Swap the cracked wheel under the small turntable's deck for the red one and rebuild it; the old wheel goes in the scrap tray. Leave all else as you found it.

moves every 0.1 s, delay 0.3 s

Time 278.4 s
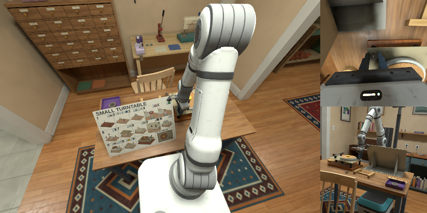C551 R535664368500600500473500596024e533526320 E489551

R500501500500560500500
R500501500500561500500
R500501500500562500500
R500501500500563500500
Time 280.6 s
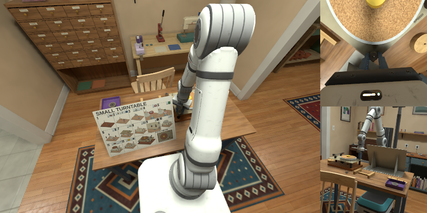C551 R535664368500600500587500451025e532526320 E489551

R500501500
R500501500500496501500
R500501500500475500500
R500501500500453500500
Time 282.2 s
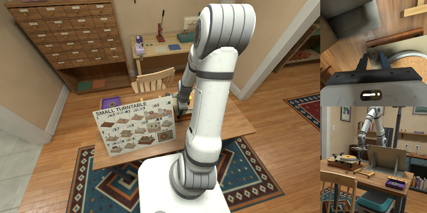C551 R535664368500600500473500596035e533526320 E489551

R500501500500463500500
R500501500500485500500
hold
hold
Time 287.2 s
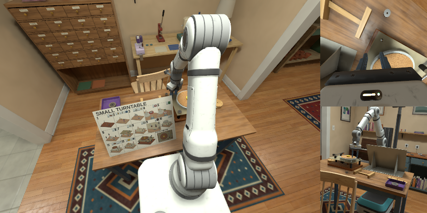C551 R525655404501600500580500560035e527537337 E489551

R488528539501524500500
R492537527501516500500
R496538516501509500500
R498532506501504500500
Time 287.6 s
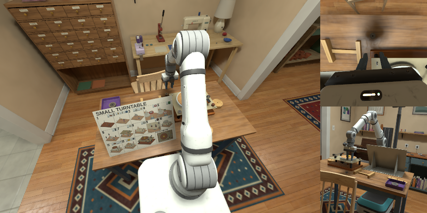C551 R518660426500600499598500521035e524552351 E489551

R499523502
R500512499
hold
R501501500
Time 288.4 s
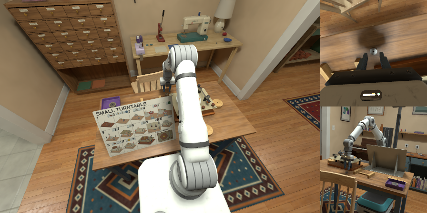C551 R517676432500600500600500509035e523562358 E489551

R500519499
R500520500
R500517500
R500513499
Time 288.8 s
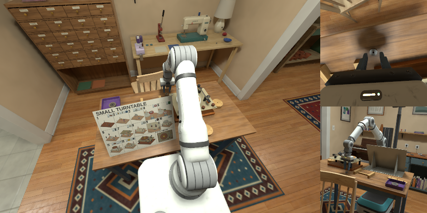C551 R517680432500600500600500509035e523564359 E489551

R500507500
hold
hold
hold
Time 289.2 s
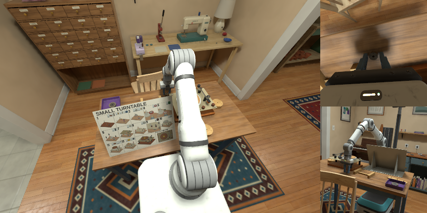C551 R517685431500600500600500509035e523567360 E489551

R500501499500500501465
hold
hold
hold
hold
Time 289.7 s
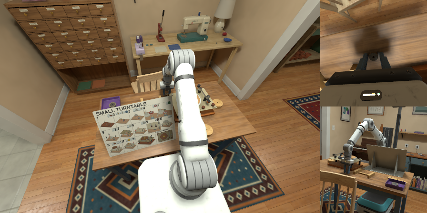C551 R517686431500600500600500509033e523567361 E489551

hold
R500496500
R500487500
R501477499500494500500
R502470496500486499500
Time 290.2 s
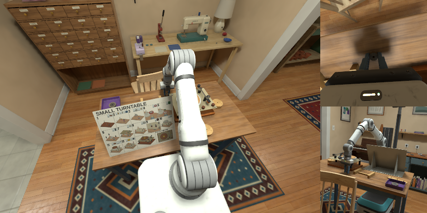C551 R517685431500600500600500509024e523567360 E489551

R503469493500475499500
R504471490500464500500
R506476488499454500500
R506480486499448499500
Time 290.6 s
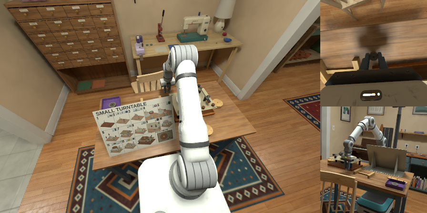C551 R517674430500600501596500528024e523559356 E489551

R506483486500445499500
R506484485500444500500
R507485485500444500500
R506485486500444500500
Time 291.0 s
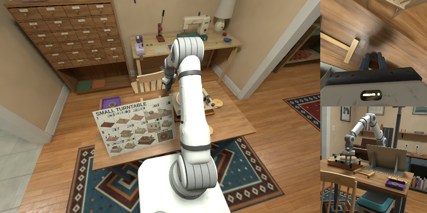C551 R519666425500600500562500579024e524553351 E489551

R506485486500444499500
R506485485500444499500
R507486485500444499500
R506486486499444500500
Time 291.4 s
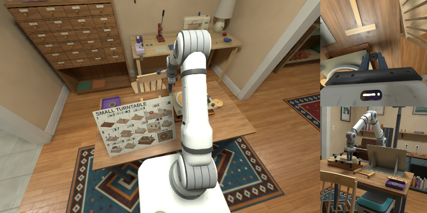C551 R522659419500600500486500599024e526545345 E489551

R506487487499449500500
R505489489500456500500
R504492491500466500500
R502497494500477500500
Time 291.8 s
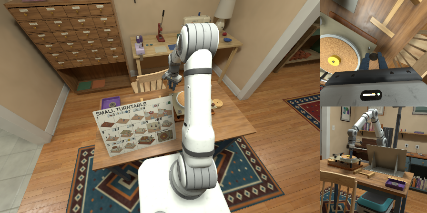C551 R525652413500600500414500551024e528538338 E489551

R501500497500487500500
R501501499500494500500
hold
R500501500
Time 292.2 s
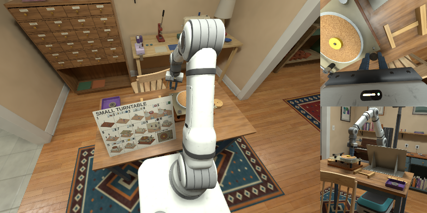C551 R526649410500600500401500517024e528536335 E489551

hold
R499506499
R499516500
R499523500
R500523500
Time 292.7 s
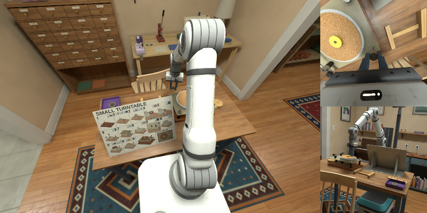C551 R526649410500600500401500516024e528536335 E489551

R500517500
hold
hold
hold
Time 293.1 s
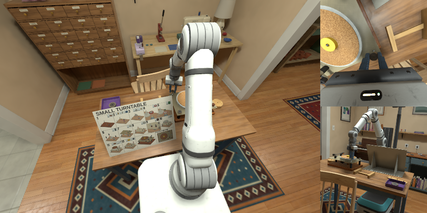C551 R526658410500600500401500516024e528539339 E489551

hold
R500502500
R500503499
R500504499
R500505500
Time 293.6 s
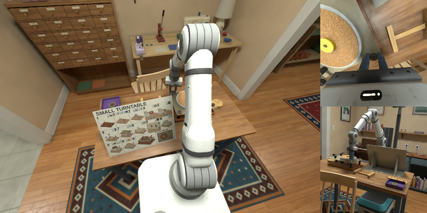C551 R526659410500600500401500516024e528540340 E489551

R500505500
R500504500
R500503500
hold
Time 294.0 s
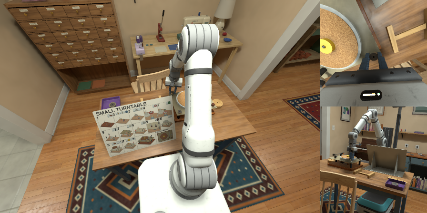C551 R526660410500600500401500516024e528540340 E489551

hold
hold
R500504500
R500507500
R500508500
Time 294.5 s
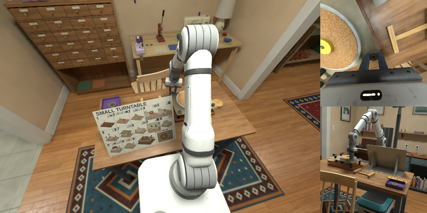C551 R526661410500600500401500516024e528541341 E489551

R500506500500504500500
R500504500500523500500
R500502500500545500500
R500502500501556500500
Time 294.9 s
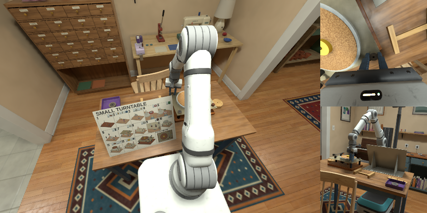C551 R526663410500600500401500516024e528542342 E489551

R500502500500558500500
R501502500500558500500
R501502499500558500500
R501502499500558501500
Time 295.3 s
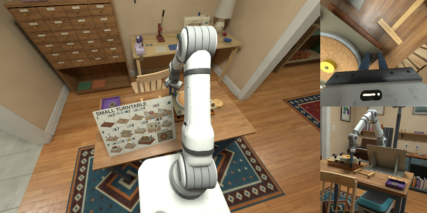C551 R526664410500600500430500571024e528542342 E489551

R501502499500559501500
R501502499500559500500
R501502499500558500500
R500502499500558500500
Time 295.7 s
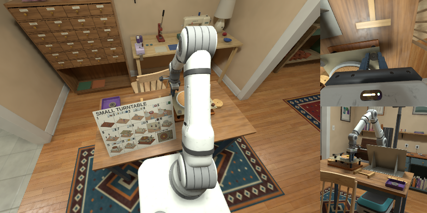C551 R526664410500600500506500600024e528542342 E489551

R500502498500558500500
R500502498500558500500
R500502498500559501500
R500502498500559501500
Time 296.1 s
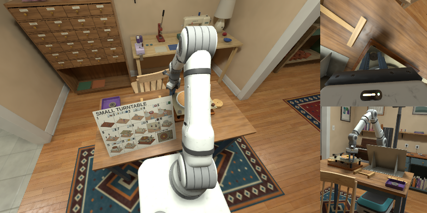C551 R526664410500600500579500562024e528542342 E489551

R500502498500558501500
R499502498500558501500
R499502498500558501500
R499502499500558501500
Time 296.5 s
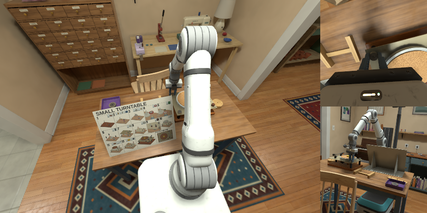C551 R526664410500600500598500482024e528542342 E489551

R499502499500559501500
R499502499500559501500
R499502499500558501500
R499502499501558501500
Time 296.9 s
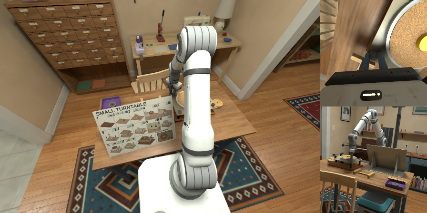C551 R526664410501600500552500415024e528542342 E489551

R499502499501558501500
R499502500501558501500
R499502500500558501500
R499502500500559501500
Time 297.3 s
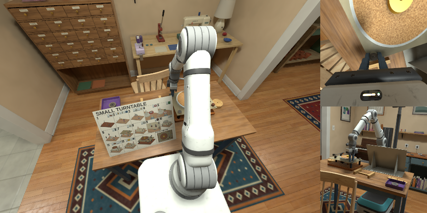C551 R526664410500600500481500402024e528542342 E489551

R499502500501555500500
R499502500501535500500
hold
R499502500500502501500
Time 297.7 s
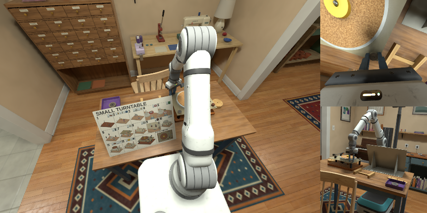C551 R526664410500600500409500458024e528542342 E489551

hold
hold
R499502500500500500511
hold
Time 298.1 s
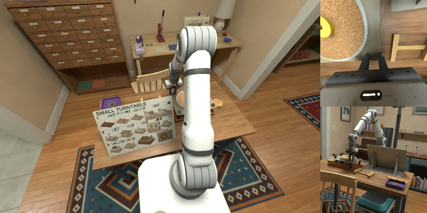C551 R526664410500600500403500478024e528542342 E489551

hold
hold
R501500500500495501500
R501501500500475500500
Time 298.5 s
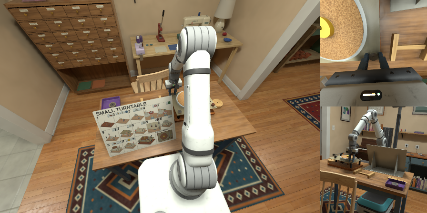C551 R525664410501600500402501478034e528542342 E489551

R500501500500452500500
R499501499500440500500
R500501500500438500500
R500501500500438500500
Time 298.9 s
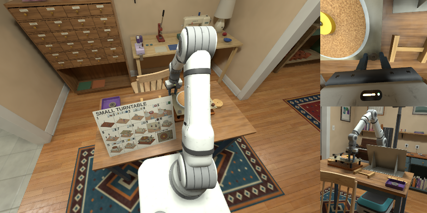C551 R526664410500600500410500456035e528542342 E489551

R500501500500438500500
R500501499500438500500
R500501499500438500500
R500501500500438499500
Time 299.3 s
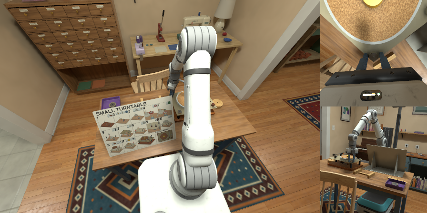C551 R525664410500600500479500402035e528542342 E489551

R500501500500438499500
R500500500500438500500
R501500500500438500500
R501501500500438500500
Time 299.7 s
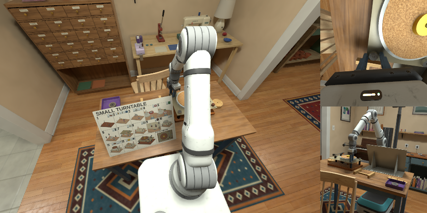C551 R525664410500600500563500422035e528542342 E489551

R500501500500438499500
R500501500500438499500
R500501499500437500500
R500501499500437500500
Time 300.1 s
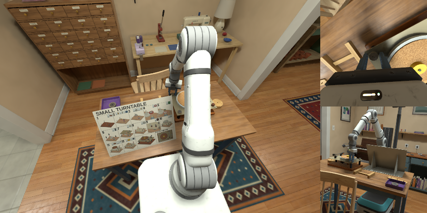C551 R526664410500600500600500501035e528542342 E489551

R500501500500438499500
R500501500500438499500
R500501500500438500500
R500501500500438500500
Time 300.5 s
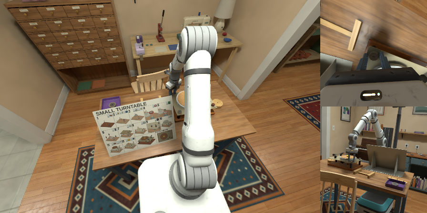C551 R526664410500600500570500572035e528542342 E489551

R500501500500438499500
R500501500500438499500
R500501500500442500482
R500501499500463500500
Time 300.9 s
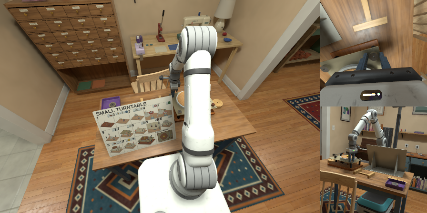C551 R526664410500600500477500597035e528542342 E489551

R500501499500485500500
hold
hold
hold
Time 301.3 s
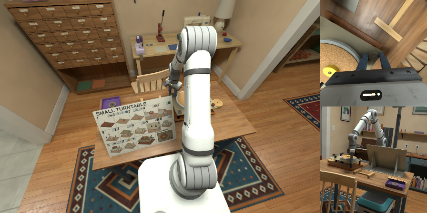C551 R526664410500600500422500562030e528542342 E489551

R500501500500505500500
R500501500500525500490
R500501500500548500500
R501501500500560500500
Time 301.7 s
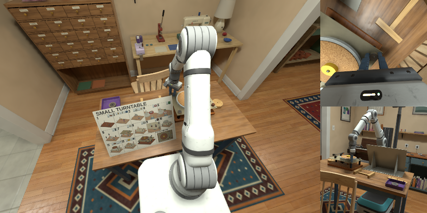C551 R526664410500600500421500562025e528542342 E489551

R501501500500562500500
R501501500500562500500
R501501499501562500500
R501501499501562500500
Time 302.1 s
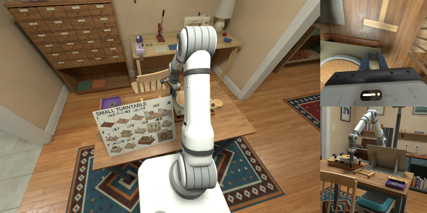C551 R526664410500600500478500597024e528542342 E489551

R501501499500562501500
R500501499500562501500
R500501499500562500500
R500501499500563500500
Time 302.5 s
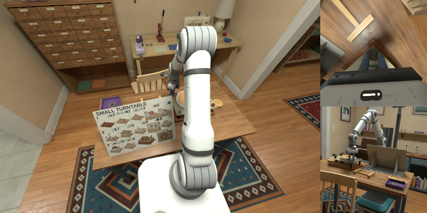C551 R526664410500600500553500585024e528542342 E489551

R500501498500563501500
R500501498500562501500
R500501498500562501500
R500501498500562501500
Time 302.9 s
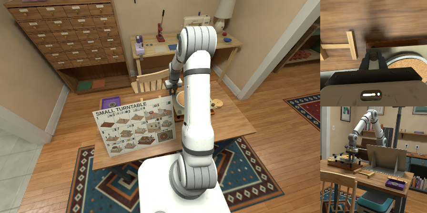C551 R526664410500600500599499511024e528542342 E489551

R499501499500562501500
R499501499500562501500
R499501499501562501500
R499501499501562501500
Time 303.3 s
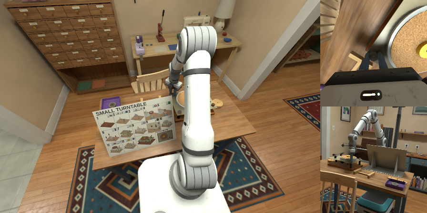C551 R526664410501600500562499422024e528542342 E489551

R499501499501558501500
R499501499500538500500
R499501499500515500500
hold
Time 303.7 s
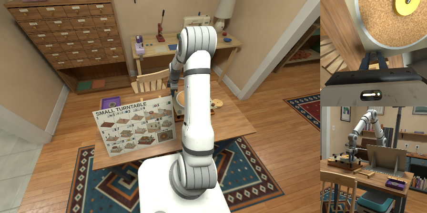C551 R526664410500600500478500402024e528542342 E489551

hold
R499501499500500500511
hold
hold
hold
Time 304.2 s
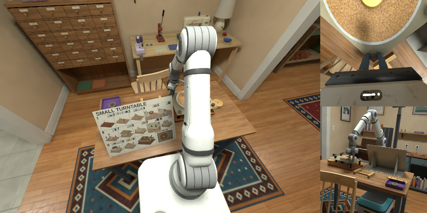C551 R526664410500600500456500410024e528542342 E489551

hold
hold
R500500500500496500500
R500500500500476500500
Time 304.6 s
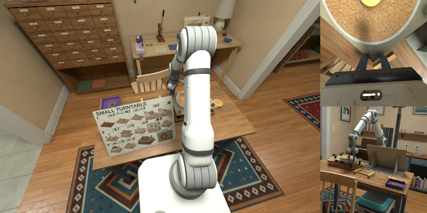C551 R526664409500600500456500410035e528542342 E489551

R500501500500454500500
R500501500500443500500
R500501500500441500500
R500501500500441500500
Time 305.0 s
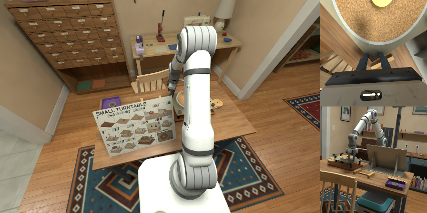C551 R526664410500600500488500401035e528542342 E489551

R500501500500441500500
R500501500500441500500
R500501500500440499500
R500501500500440499500
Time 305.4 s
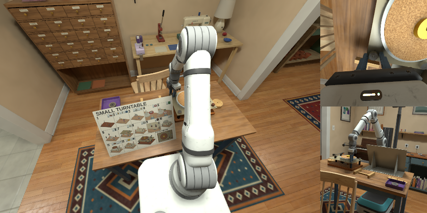C551 R526664410500600500567500426035e528542342 E489551

R500501500500441500500
R501501500500441500500
R501501500500441499500
R500501500500441499500
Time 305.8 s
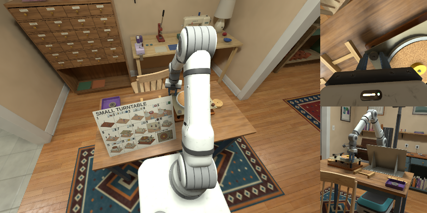C551 R526664410500600500600500502035e528542342 E489551

R499501500500441500500
R500501499500441500500
R500501499500441499500
R500501500500440499500
